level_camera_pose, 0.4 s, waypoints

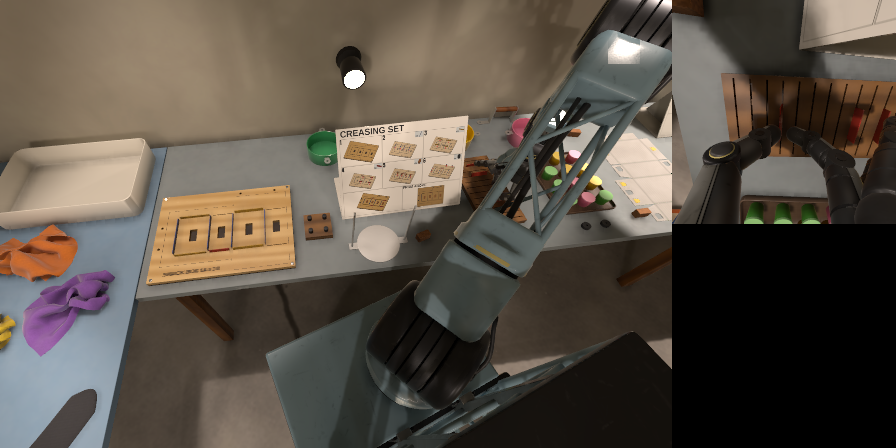R 551 851 698, -1 100 3, -19 -3 98, 6, tips 0 -16 176, 30 125 157, 0 13 178, -30 124 158. Base. Head -25 56. Camera 922, 0 83 55, 100 0 0
R638713424499600503481497598006t500500500i500500500m500500500r500500500 B500500500 E500500

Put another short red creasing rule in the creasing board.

R638720424499600504481496598006r500501500
